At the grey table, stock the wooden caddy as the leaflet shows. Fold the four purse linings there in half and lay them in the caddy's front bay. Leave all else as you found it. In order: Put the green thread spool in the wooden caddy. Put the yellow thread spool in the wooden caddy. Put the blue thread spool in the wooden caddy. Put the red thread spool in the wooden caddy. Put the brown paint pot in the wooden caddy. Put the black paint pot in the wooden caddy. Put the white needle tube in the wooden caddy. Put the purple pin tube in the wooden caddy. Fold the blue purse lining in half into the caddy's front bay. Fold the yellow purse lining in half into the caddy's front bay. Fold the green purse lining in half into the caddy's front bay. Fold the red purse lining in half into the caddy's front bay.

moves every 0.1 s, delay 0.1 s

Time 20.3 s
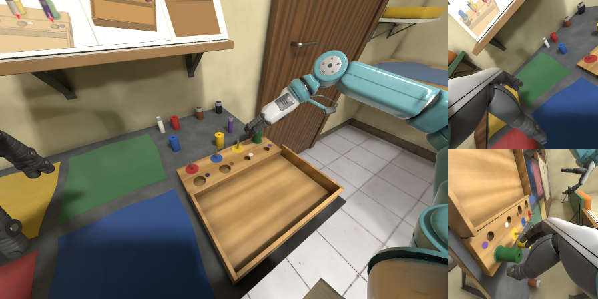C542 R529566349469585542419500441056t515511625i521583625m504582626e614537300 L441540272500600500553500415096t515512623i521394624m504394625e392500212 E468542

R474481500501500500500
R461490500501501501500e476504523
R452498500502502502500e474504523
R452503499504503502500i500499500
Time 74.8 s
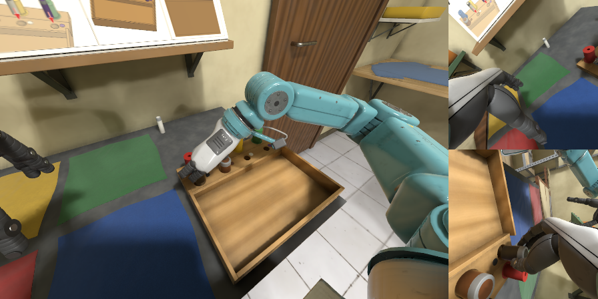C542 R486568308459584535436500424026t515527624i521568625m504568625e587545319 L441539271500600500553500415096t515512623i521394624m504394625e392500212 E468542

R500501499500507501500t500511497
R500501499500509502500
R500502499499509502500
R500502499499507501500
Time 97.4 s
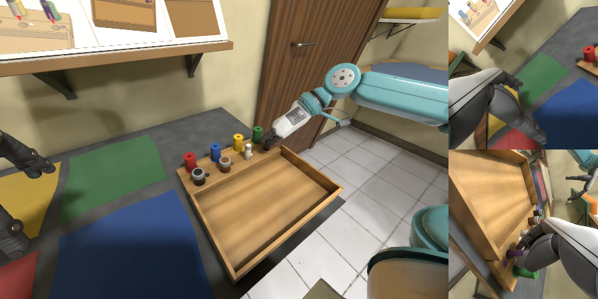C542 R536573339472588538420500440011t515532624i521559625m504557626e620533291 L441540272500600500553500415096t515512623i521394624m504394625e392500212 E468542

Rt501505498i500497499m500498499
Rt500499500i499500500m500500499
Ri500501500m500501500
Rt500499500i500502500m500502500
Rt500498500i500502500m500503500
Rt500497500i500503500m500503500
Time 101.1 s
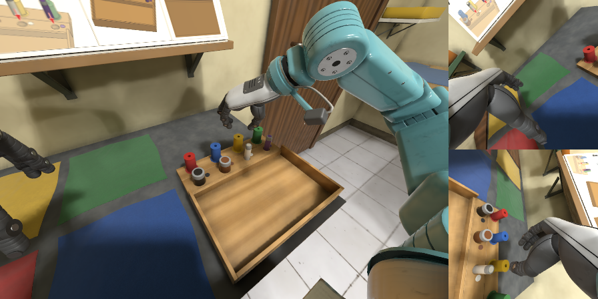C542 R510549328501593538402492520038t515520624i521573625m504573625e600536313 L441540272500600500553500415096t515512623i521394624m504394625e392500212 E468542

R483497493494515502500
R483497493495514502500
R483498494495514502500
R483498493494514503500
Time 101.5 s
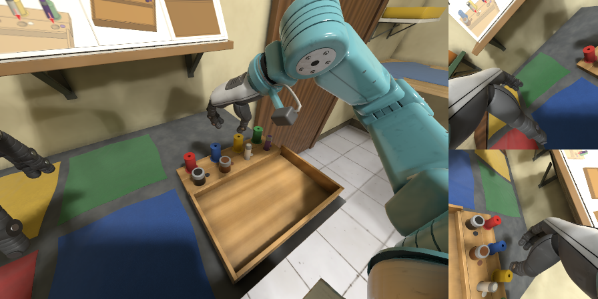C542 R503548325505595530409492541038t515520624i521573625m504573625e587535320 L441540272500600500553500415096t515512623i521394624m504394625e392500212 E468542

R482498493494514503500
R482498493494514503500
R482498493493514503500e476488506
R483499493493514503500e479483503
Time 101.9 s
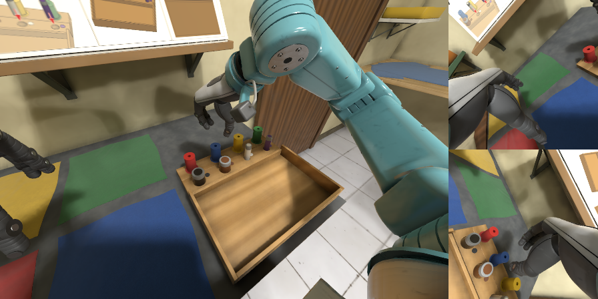C542 R496548322506598520420493559038t515520624i521573625m504573625e574533324 L441540272500600500553500415096t515512623i521394624m504394625e392500212 E468542

R483498493493515503500e481481502
R483499493493515504500e481483501
R482499493493514504500e482483500
R483500493493513504500e483484499
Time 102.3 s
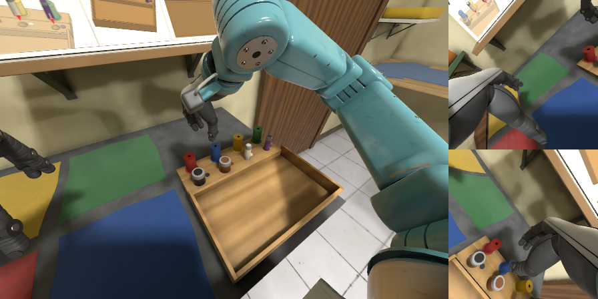C542 R489547319505600509435497576038t515520624i521573625m504573625e566526325 L441540272500600500553500415096t515512623i521394624m504394625e392500212 E468542

R485499494494511504500e485486498
R489500495496509503500e490490499
R494500498498505502500e495494499
R498500499
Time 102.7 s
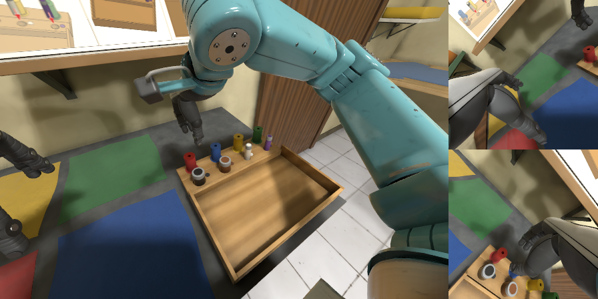C542 R483547316501600501447500585038t515520624i521573625m504573625e560520325 L441540271500600500553500415096t515512623i521394624m504394625e392500212 E468542

hold
hold
hold
E492502
E470507
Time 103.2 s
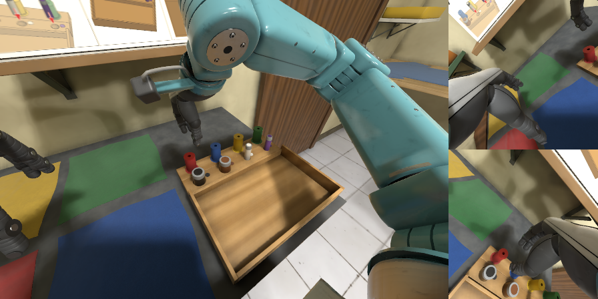C542 R482547316500600500447500585038t515520624i521573625m504573625e559520325 L441540271500600500553500415096t515512623i521394624m504394625e392500212 E468542

E438515
E405523
E380529
E368532
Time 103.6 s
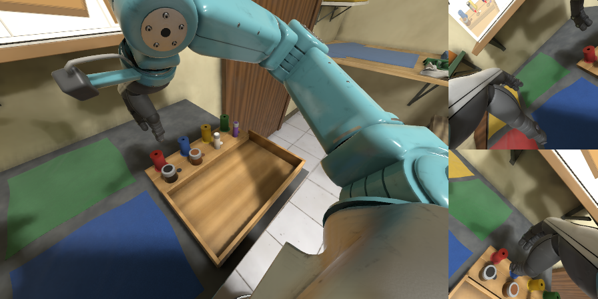C545 R458545308500600501426500567038t515520624i521573625m504573625e529518338 L431538254500600500574500433096t515512623i521394624m504394625e400498183 E452546

E370531
E387527
E416520
hold
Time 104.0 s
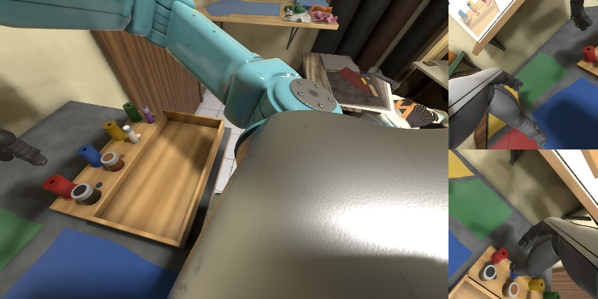C553 R422542277500600501402500519038t515520624i521573625m504573625e468515339 L427535216500600500598500481096t515512623i521394624m504394625e437495140 E421553

hold
hold
hold
hold
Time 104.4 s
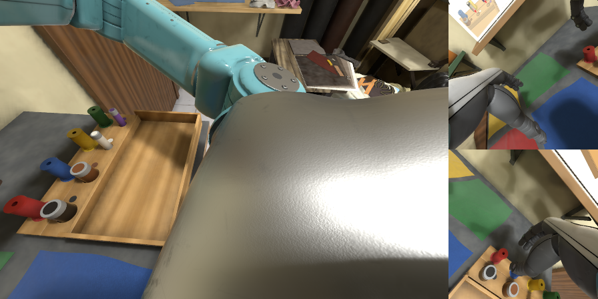C554 R417542268500600500400500507038t515520624i521573625m504573625e455515335 L429534208500600500600500492096t515512623i521394624m504394625e448495133 E414555

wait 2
E502500
E517498
E542496
E573493
E603490
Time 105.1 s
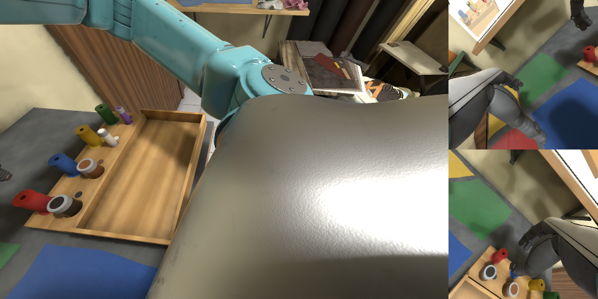C554 R420542273500600501401500514038t515520624i521573625m504573625e462515338 L427535213500600500599500486096t515512623i521394624m504394625e441495137 E418555

E628487
E646485
E657484
E659484
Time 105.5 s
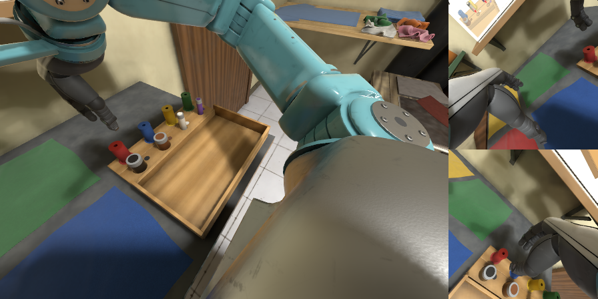C551 R451543306500600501420500560038t515520624i521573625m504573625e520516342 L429536250500600500580500440096t515512623i521394624m504394625e404496176 E447552

E653485
E639486
E617488
E589491
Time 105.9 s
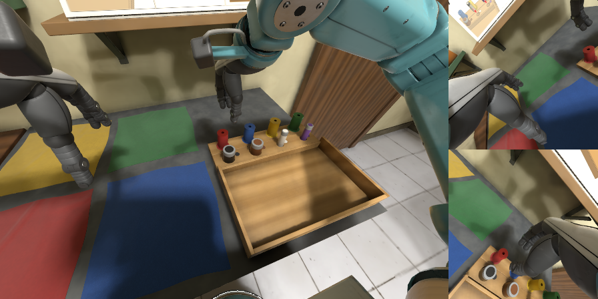C547 R511545319500600500475500597038t515520624i521573625m504573625e586517304 L458537289500600500525500403096t515512623i521394624m504394625e393497247 E486548

E556495
hold
hold
hold
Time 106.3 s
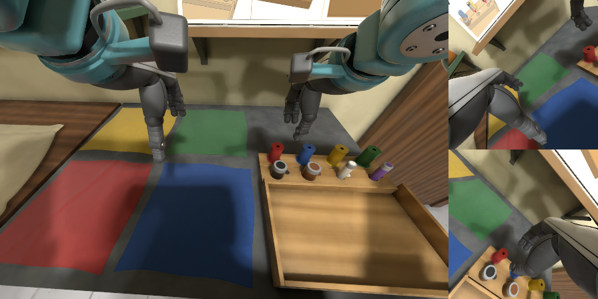C546 R537545311500600500505500600038t515520624i521573625m504573625e605518275 L478538298500600500495500400096t515512623i521394624m504394625e404498278 E503546

hold
hold
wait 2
B496499500
B487494500
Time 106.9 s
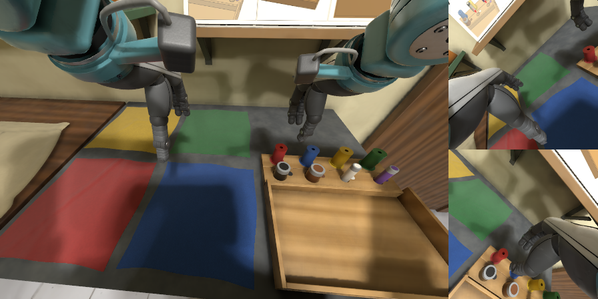C546 R539545310501600500507500600038t515520624i521573625m504573625e607518272 L480538299500600500492500400096t515512623i521394624m504394625e405498280 E504546

B476488500
B465483499
B455479499
B449475499
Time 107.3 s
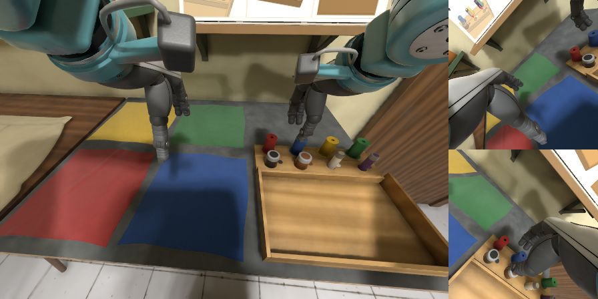C546 R539545310501600500507500600038t515520624i521573625m504573625e605518275 L480538299500600500492500400096t515512623i521394624m504394625e404498282 E504546

B445473500
B444472500
B445473499
B448475499
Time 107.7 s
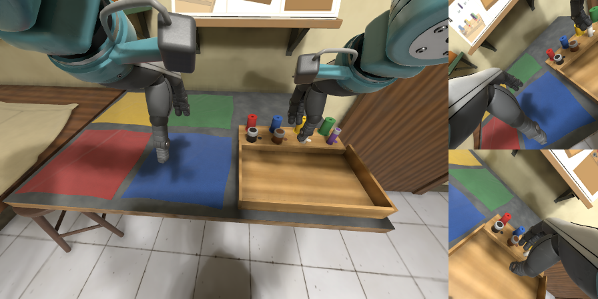C546 R539545310500600500507500600038t515520624i521573625m504573625e606518272 L480538299500600500492500400096t515512623i521394624m504394625e405498280 E504546

B454478500
B463482500
B473487499
B484493499
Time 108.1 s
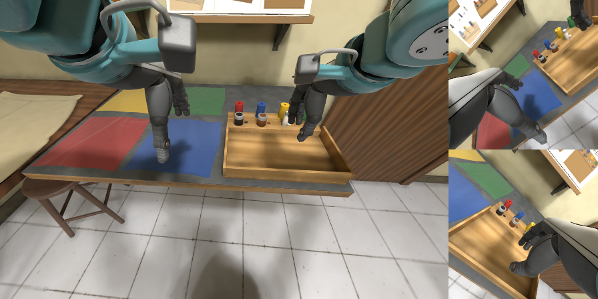C545 R539545310500600501507499600038t515520624i521573625m504573625e606518273 L480538299500600500492500400096t515512623i521394624m504394625e405498280 E504546

hold
hold
hold
hold
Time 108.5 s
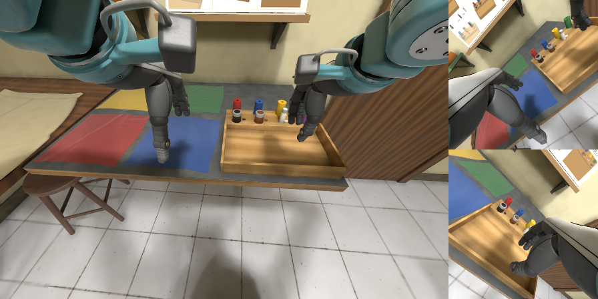C546 R539545310501600500507500600038t515520624i521573625m504573625e607518272 L480538299500600500492500400096t515512623i521394624m504394625e405498279 E504546

hold
hold
R484501507t501499500i500501500m500501500e488489506 L490503511t500499500i500501500m500501500
R468501514500501500500t501497500i500503500m500503500e472484515 L479505523500501500500t500494501i500506501m500507500
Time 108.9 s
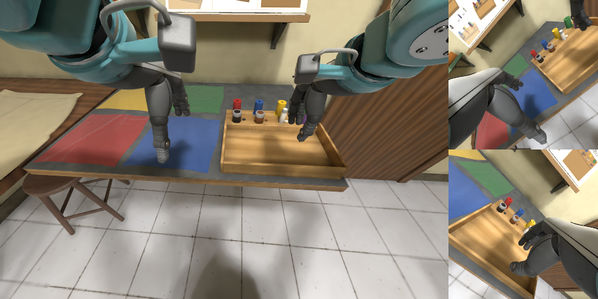C546 R539545310500600500507500600038t515520624i521573625m504573625e606518272 L479538299500600500492500400096t515512623i521394624m504394625e405498280 E504546

R455502520500502500500e459487522 L469509533t500489501i500511501m500512500
R451505522501502500500t500498500 L466513536501502500500t500485501i500514501m500512500
R451507522501502500500 L466515537t500487500i500512500m500512500
R453508522 L467516536501501500500t500488500i500511500m500512500
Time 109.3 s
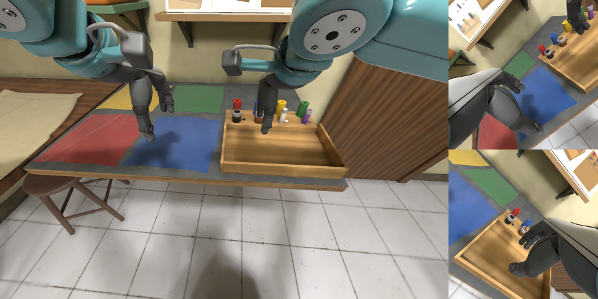C546 R520547319501600500510500600044t515517624i521576625m504576625e591513280 L467542313500600500490500400076t515498625i521409626m504407625e394506277 E504546

R457510521501501501500 L470518534501501500500t500487500i500511500m500512500
R461512520501501501500 L472520532t500494500i500510500m500511500
R466513519e465504507 L474521530500501500500t500496500i500505500m500505500
R470515519e469505505 L475522529t500497500i500503500m500504500
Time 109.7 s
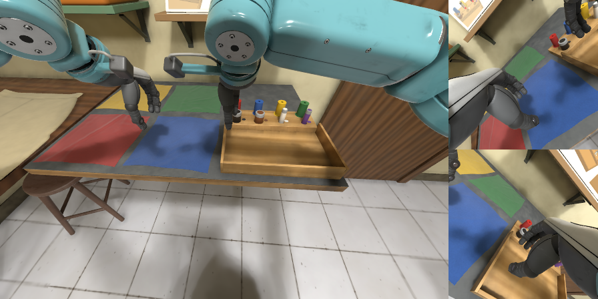C546 R503551328501600500512500599044t515517625i521576625m504576625e573514287 L455550327500600501489501401050t515486624i521422626m504421625e386516273 E504546

R474516519e472507504 L478522527501501500500
R478519518 L479524526i500503500
R481524518501501501500 L481525525t500492499i500506499m500503499
R484531518 L482527523t500499500i500500499m499500500e498508499
